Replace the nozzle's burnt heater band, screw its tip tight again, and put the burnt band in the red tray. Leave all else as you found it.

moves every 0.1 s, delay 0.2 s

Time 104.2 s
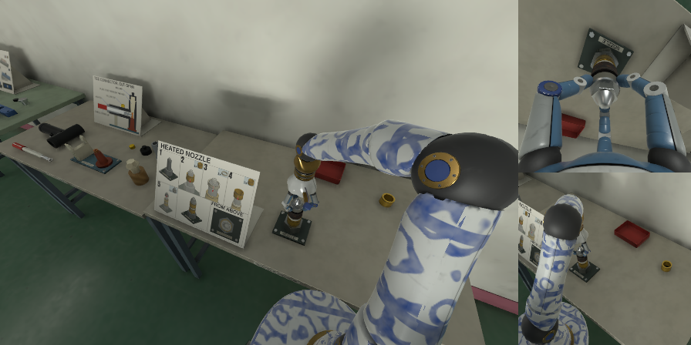C546 R534651357500600500407500537039t500472645i523514646m476514646e561546293

R500496500500447500500e516507502
R500495500501446500500e518508502
R500495500501446500500
R500495500501446500500
R500495500501446500500
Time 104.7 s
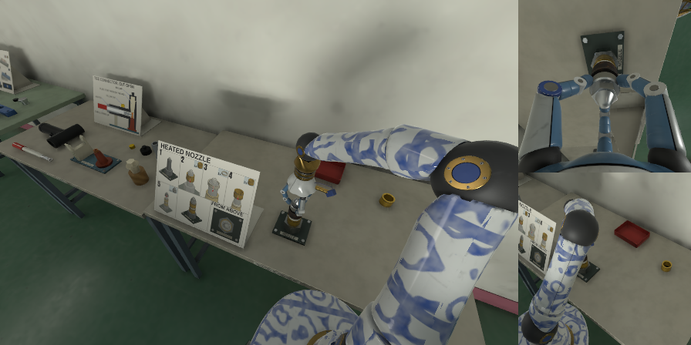C546 R534651357500600500421500439039t500473645i523514646m476514646e571550295

R500495500501446500500
R500495500500447500500
R500495500500447500500
R500495500501448500500t500530484i463476471m538479472e519516505
R500495500501460500500
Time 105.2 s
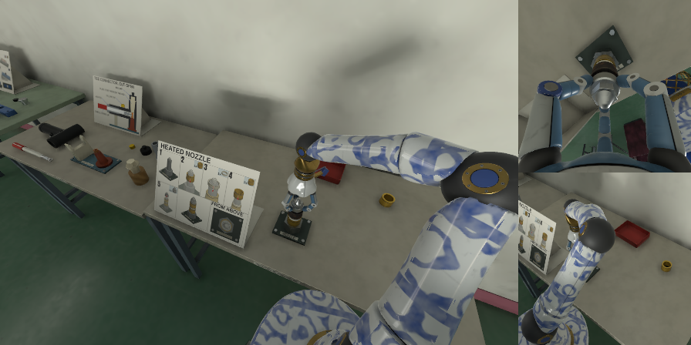C546 R534650357500600499513499401039t500473645i523515646m476514646e581557298

R500497499500475500500
R499500499500488500500
hold
hold
R500499500499500500500
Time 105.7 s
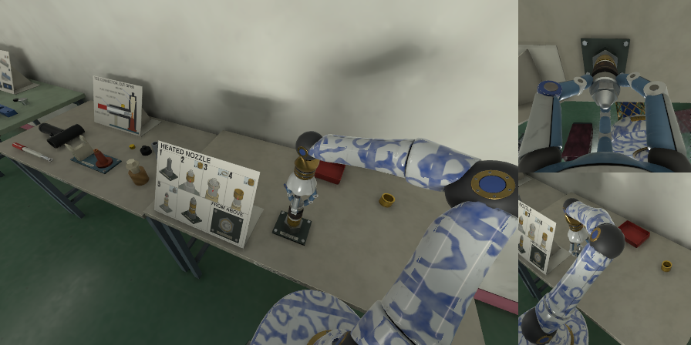C546 R533649358500600500562500422039t500473645i524513646m477515645e587563300

hold
Ri461478471m536478474
R500497499
R501486500e503499496
R503475500500502500500e508502495
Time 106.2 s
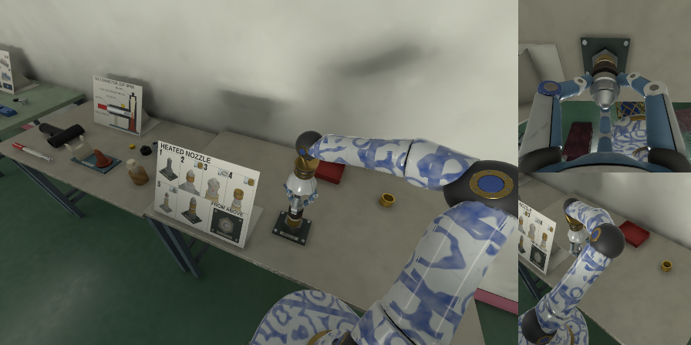C546 R533649358500600500562499422039t500473645i524514646m477514645e587563301

R511472502500509500500e508499491
R519476505500515500500
R522484506500517500500
R522494505500517500500
R521506505500518500500
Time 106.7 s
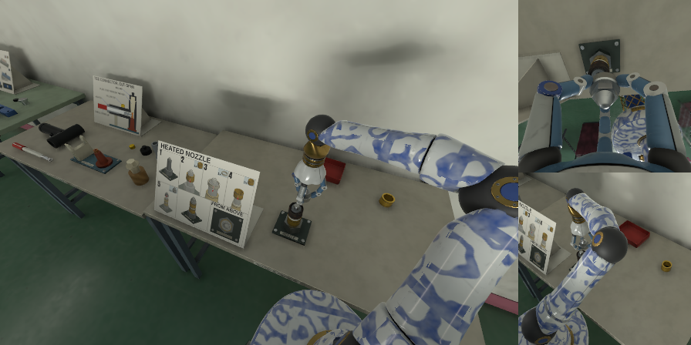C546 R539638359500600500549500413039t500473645i523514646m477514645e589562297

R519515505500518500500
R519520505500518500500
R518523504500518500500
R518524504500518500500
R518523504500518499500
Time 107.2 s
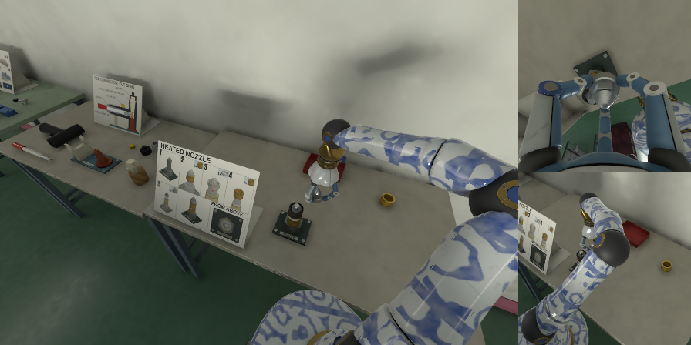C546 R549643362500600500519500402039t500473645i523514646m477514645e592562294

R518523504500518499500
R518523504500518500500
R518523505501518500500
R518523505501518500500
R518523504500518500500
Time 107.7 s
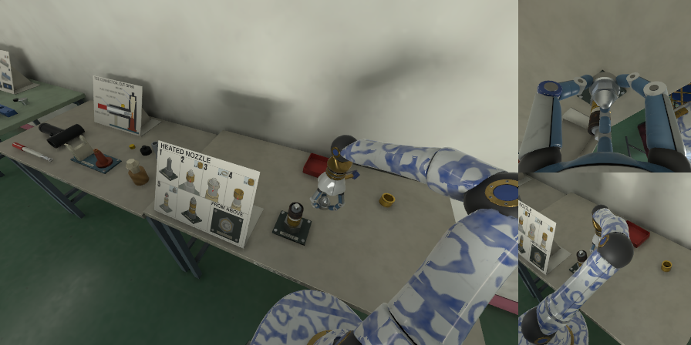C546 R560659365500600500481500402039t500473645i523514646m477514645e594566296

R518524504500517499500
R516528504500515499500
R513531503501513500500i461479470m536477473
R507530502501508500500
R502526500
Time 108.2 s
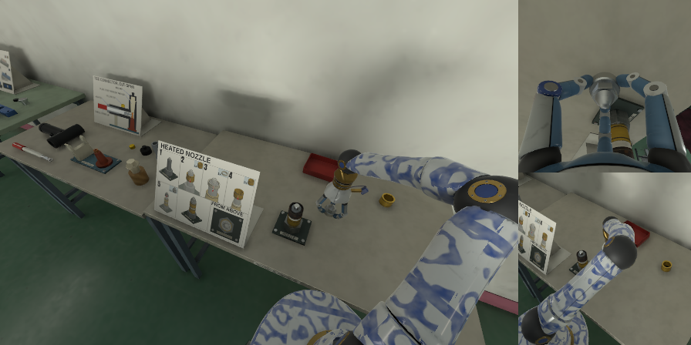C546 R570674367500600499450499413039t500473645i523514646m477514645e596571300

R500519499i462478472m537479473
R500512499
R500506500
hold
hold
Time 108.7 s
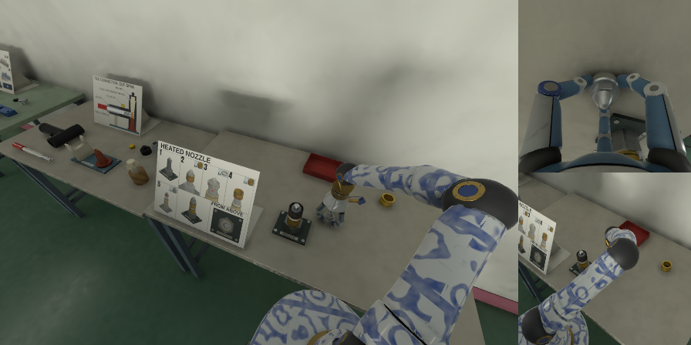C546 R571686368500600500447500415038t500473645i523514646m476513645e597577305

R500500500t500516494i479487489m521488490
Rt500501500i499500500m501500500
Rt500499500i501500500m499500500
Rt500499500i501501500m499500500
Rt500498500i501500500m499500500
Rt500498500i501501500m499501500
Rt500492500i507504500m494504500
Rt500493500i509504500m494504500
Rt500496500i509504500
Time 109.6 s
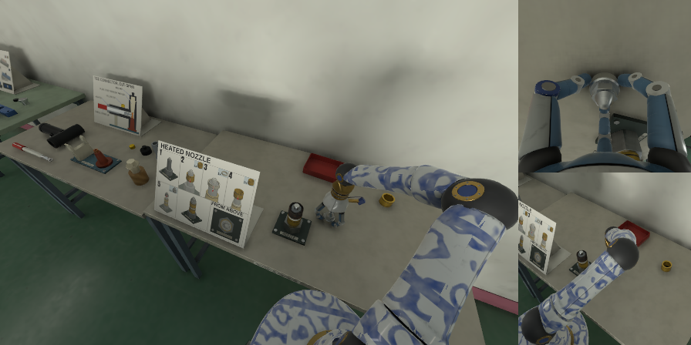C546 R571686368500600500447500415046t500469646i526516646m473515646e597578305

Ri507503500
hold
Rt500500501
Ri501500501
Ri500499501
Ri499499501
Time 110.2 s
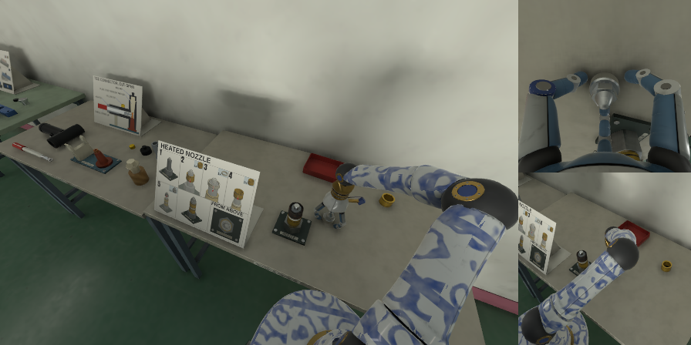C546 R571686368500600500447500415062t500463647i536521646m468519646e597578305

R500493500t500496499i502500500m497502500
R500480500
R498468499500502500500t500494500i503502500m495503501
R496460499501505501500t500495500m495503500
R492462498502509503500
R488471496503513504500t500498500m498501500
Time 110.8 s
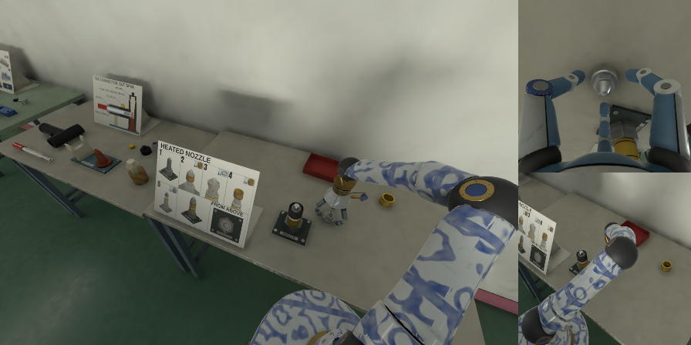C546 R571677367500600500445500416068t500459646i538521647m465521646e595573302

R486478495503516504500
R485481496503518505500
R485482495503518505500
R484482495504517505500
R484482495504517505500
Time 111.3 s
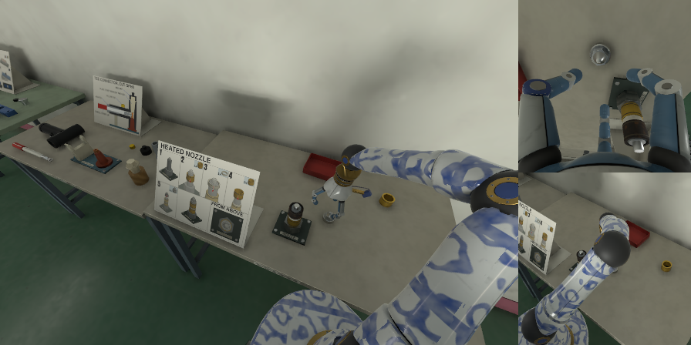C546 R564662366495600507426501433074t500455646i539522647m461523647e592561293

R485482495504517505500
R485481495504517504500
R485482495503518504500
R484482495503517505500e486485485
R484482495504517505500
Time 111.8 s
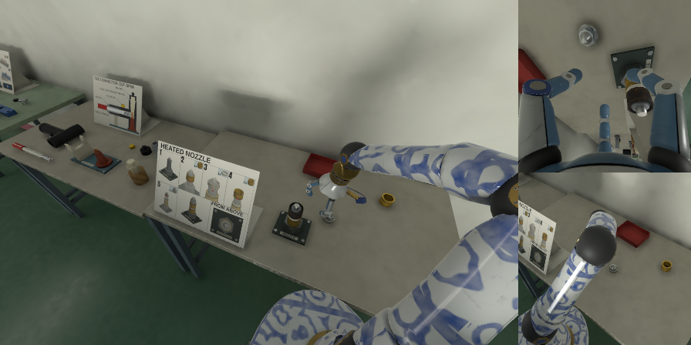C546 R555652363491598518408498462074t500455646i539522647m461523647e583550284

R484482495504517505500
R484483495504517505500
R484487495504517505500
R483493495504517505500
R482499495503517504500
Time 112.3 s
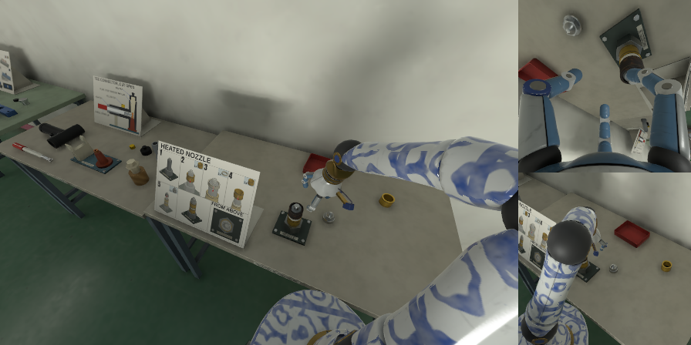C546 R547642360491595528400492495074t500455646i539522647m461523647e572541275

R482506494503517504500
R482510494504516504500
R484512495503515504500
R488509497502511503500
R494504499501505502500
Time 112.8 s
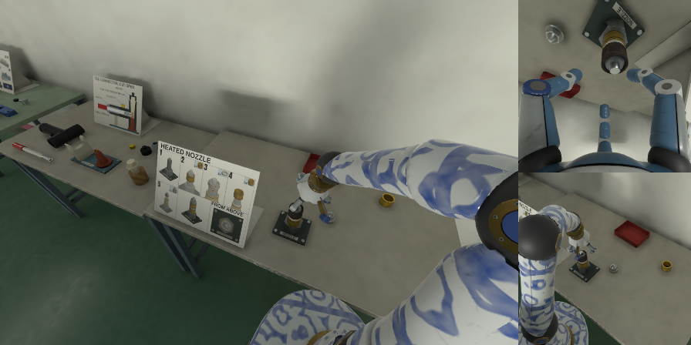C546 R537643357494592538405483527074t500455646i539522647m461523647e557537270

R499501499501502501500
hold
R500500500
hold
R500500500
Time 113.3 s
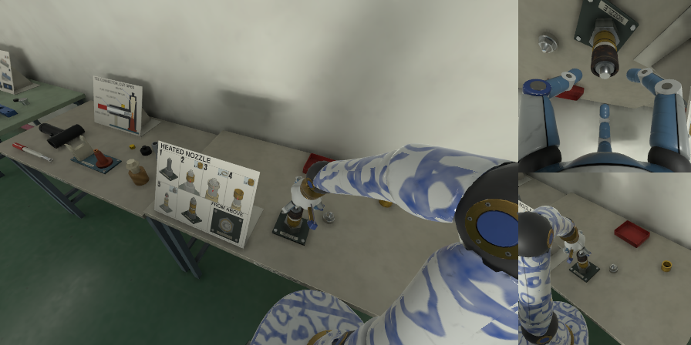C546 R534645356496591541409479537074t500455646i539522647m461523647e554536271

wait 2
R500512500
R500524500t500503500i497499500m502499500
R500526501t500505500i496498500m504497500
R500524500t500505500i495497500m504497500
R500520499500500499500t500505500i495497500m504497500
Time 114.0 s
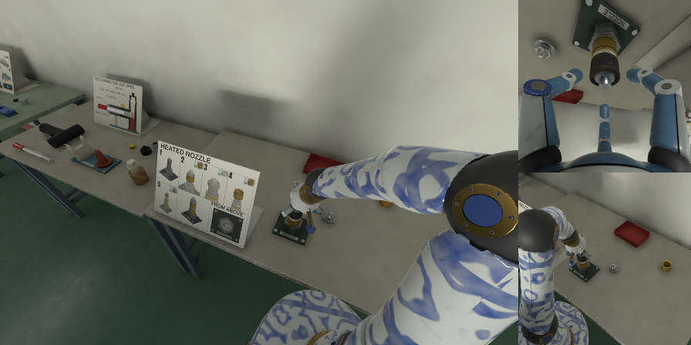C546 R534651357495591541409479537073t500456646i538522647m461522647e555537275

R500514499t500505500i495497500m505498500
R500507499t500505500i495497500m505498500
R500501500500500500500t500505500i495497500m505498500
Rt500505500i495497500m505497500
R500500500t500505500i495497500m500500499
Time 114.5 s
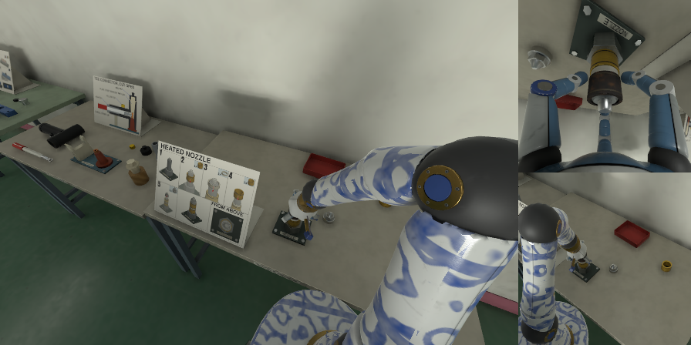C546 R534660357496591541409480536056t500464647i530518647m468519647e553540283

Rt500505500i499500499
Rt500506498i491495497m510495497
Rt500518493i476486488m527484489
Rt500529485i463478476m539477477
Rt500532483i460477472m541476473
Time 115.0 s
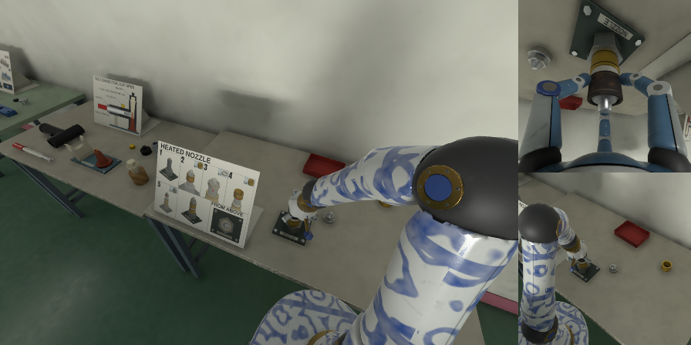C546 R534660357496591541409480536049t500469646i527516647m470518646e553540283

hold
R500498500499500500500m540477474
R500491501496500499500
R500481502493500499500i462476473
R500472501495500500500
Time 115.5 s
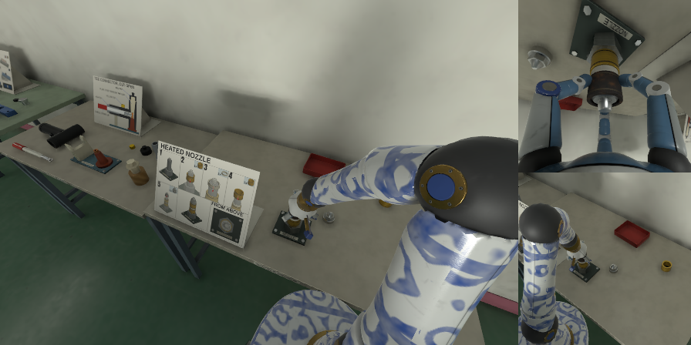C546 R534660357496592539409481537045t500471645i525516646m472516646e554540283

R500467501
R503467504
R507472511500501500500e505498490
R515486525501503501500
R523501537501504500500
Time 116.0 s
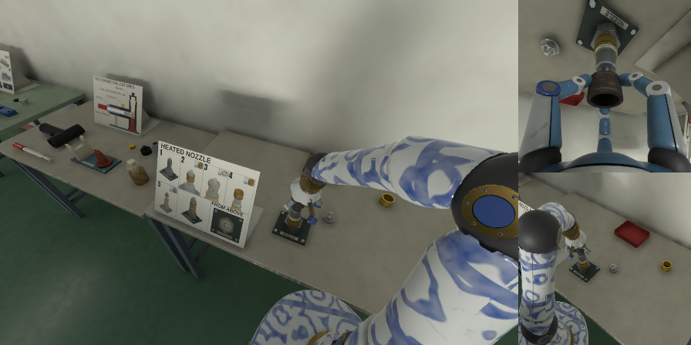C546 R535644358497594534409484538045t500471645i526515646m472516646e557538275

R527508542501504500500
R527508542502505500500
R527508542502505499500
R526510542502505499500
R526512542502505500500
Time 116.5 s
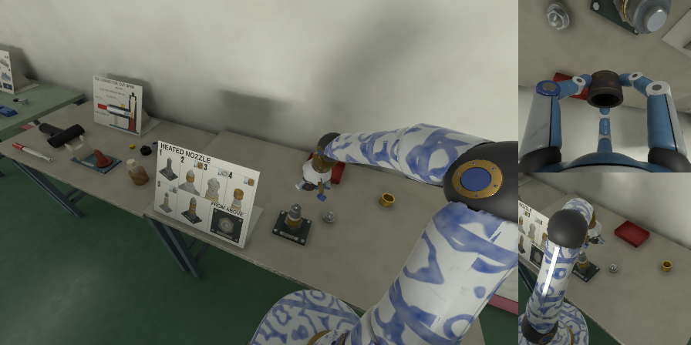C546 R547645379499594535412482545045t500471645i526515646m472516646e567545288

R526512542503505500500m539478475
R527513541503505499500
R526515541503505499500
R525517540503505499500
R525518540502505499500
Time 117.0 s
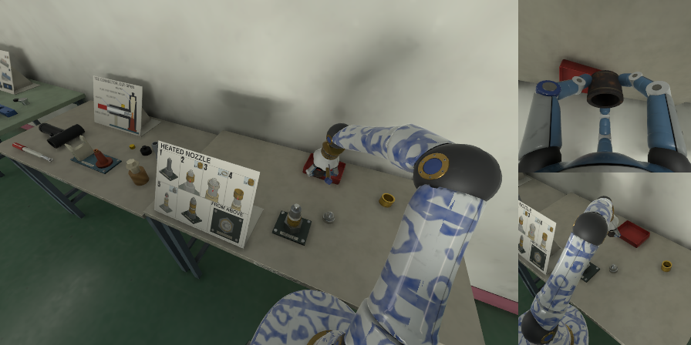C546 R562652402502593537417481552045t500471645i526515646m473516646e574559305

R525518540502504499500
R525519540503504499500
R523519539503505499500
R522518536503505499500
R517514528
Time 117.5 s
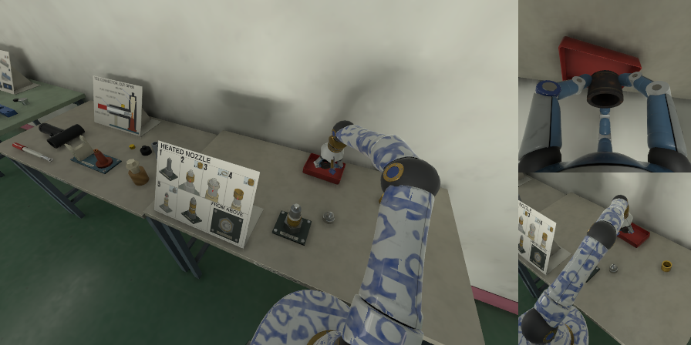C546 R575662425506592539421480559045t500471645i526515646m473516646e575580321

R512509519502502499500
R506504511502502499500
R502501505
hold
hold
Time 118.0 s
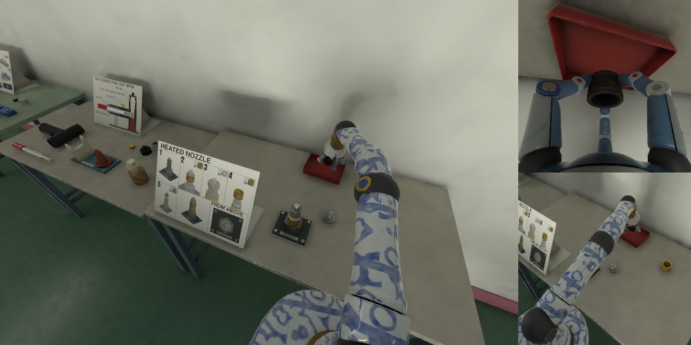C546 R582668436508591540424479562045t500471645i526515646m473516646e571600330

hold
hold
R502508499500503501500
R504518498500506502500
R503522499500505501500
R502522499
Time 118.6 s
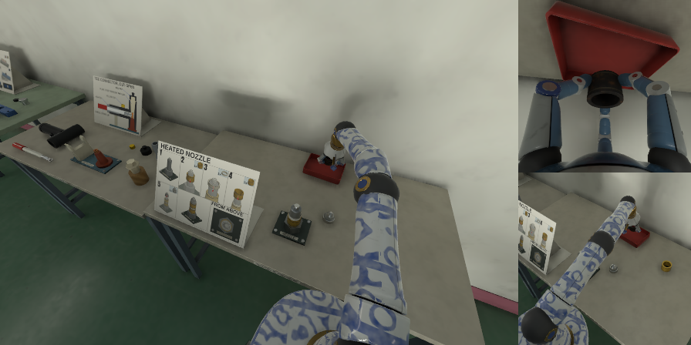C546 R583670436509591541426479563045t500471645i526515646m473516646e571601331

R501520499
R501515500
R500511500
R499509499
hold
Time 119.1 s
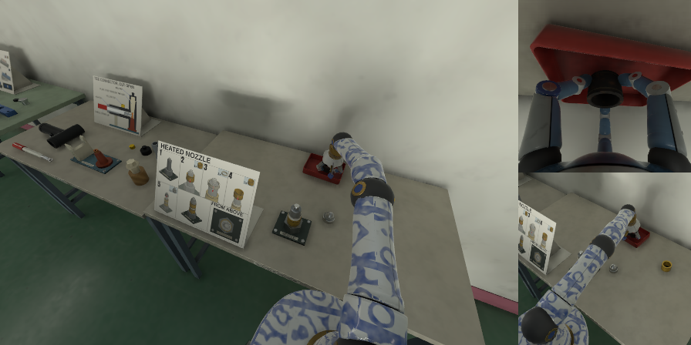C546 R584681436509591540429478567045t500471645i526515646m473516646e571607331

R500501500
hold
hold
Rt500524489i469481482m531482484
Rt500508497i488493496m512493496
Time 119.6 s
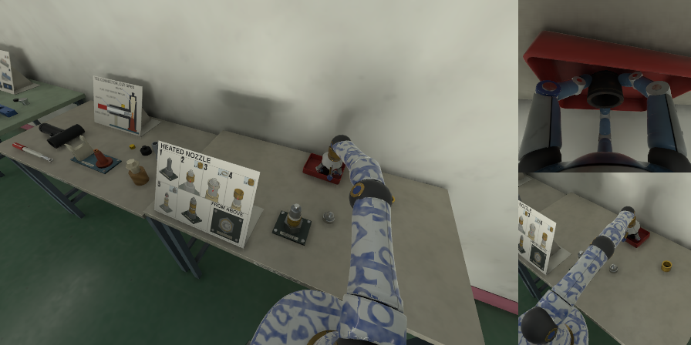C546 R584683436509591540429478567045t500471645i526515646m473517646e571608332

Rt500499500i500500501m500500501
Rt500499500i501500500m499501500
Rt500499500i501501500
Rt500498500i502501499m499500499
Rt500494500i505503499m496502499
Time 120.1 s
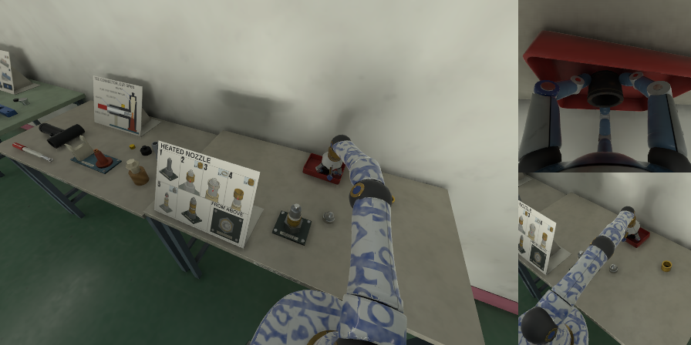C546 R584683436509591540429478567050t500469645i528517647m470518647e571608332

Rt500491501i507503500m495502500
Rt500490502i507503501m495502500
Rt500490502i506502501m499500501
R501502499500501501500t500490502
R501503499
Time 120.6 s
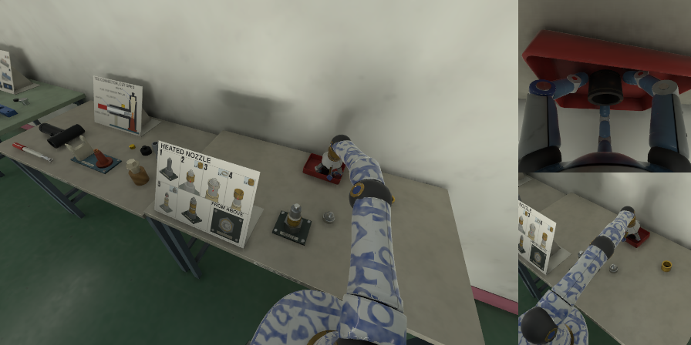C546 R584683436510591540429478566061t500464645i534520646m465520646e571608332

Rt500491502
Rt500491502
Rt500491502
R501502500t500487501i503501500m497502499
R501492500t500486501i501501500m497502500
R501479499500499500500
R504467496500498499500t500497500i501501500m497502500e509479493
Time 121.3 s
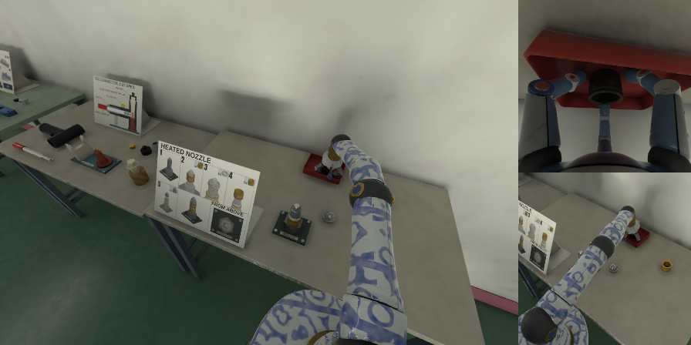C546 R584683436510591540429478567065t500461646i537521647m466520647e571608332

R509465490500497498500t500505500e514472489
R520477480498494496500
R530490470497490493500t500505499
R535497465497488492500
R535498464496488492500
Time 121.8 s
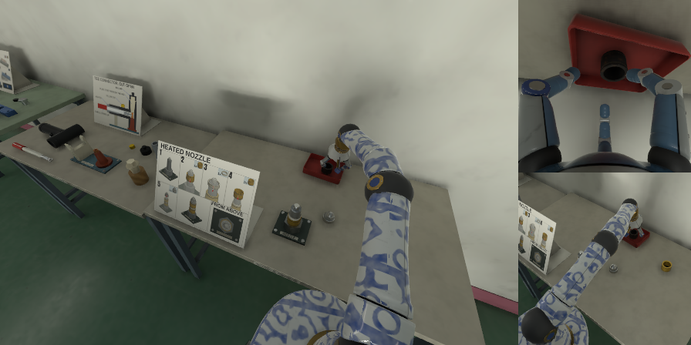C546 R589669431511591540425482563075t500453647i538522647m461523647e577594327

R534498465496488492500
R534498465496488492500
R534498465496488492500
R534498465496488492500
R534498465497488491500
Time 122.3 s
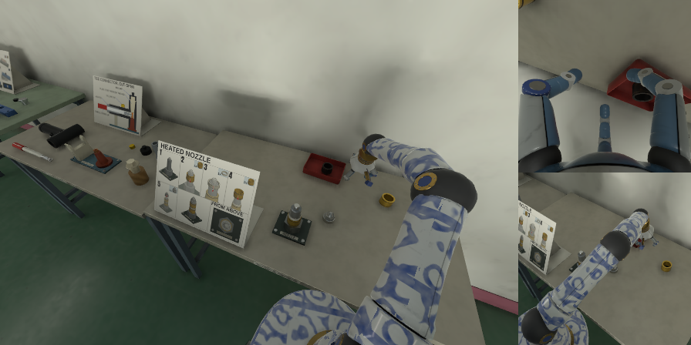C546 R606667414516591538411496546074t500455646i539522647m461523647e590580313

R534498465497489491500
R534498466496489492500e516491474
R531498468496490493500e516493476
R524498475497492494500
R516499483498494496500
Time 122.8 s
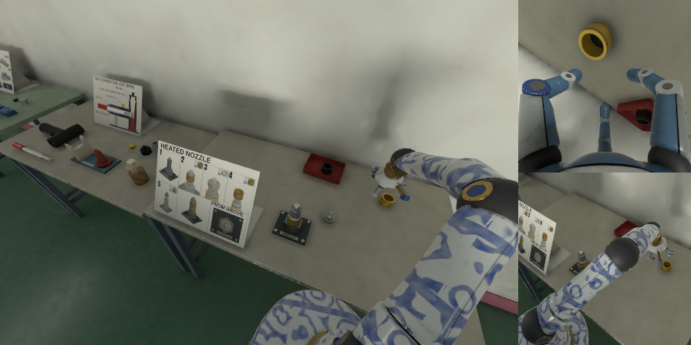C546 R627666392523590537404516522074t500455646i539522647m461523647e598572298

R509500492499497498500
R504500497
hold
hold
hold
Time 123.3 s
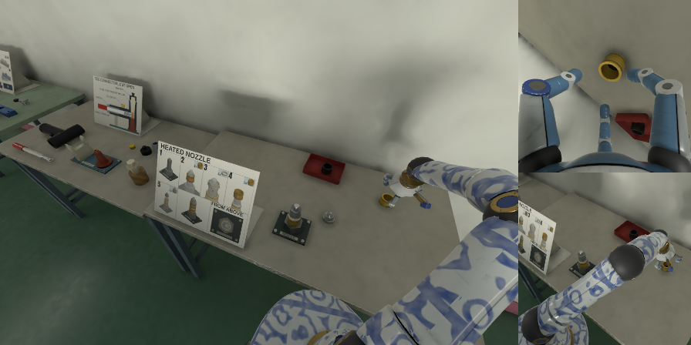C546 R636666384525589537403522512074t500455646i539522647m461523647e602570292

R503506506
R505514511
R505521509
R503524504t500502500i498499500m502498500
R501522501t500505500i496498500m504497500
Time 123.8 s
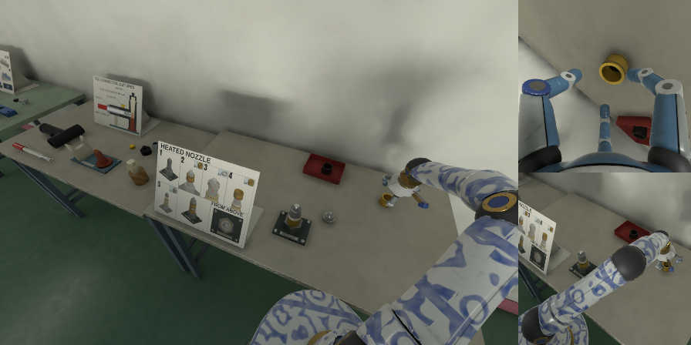C546 R637671387525589537403522512074t500455646i539522647m461523647e603574294

R500518501
R499514500t500504500i496498500m504498500
R500510500t500504500i496498500m504498500
R500506499t500504500i496497500m504498500
Rt500504500i496497500m504497500
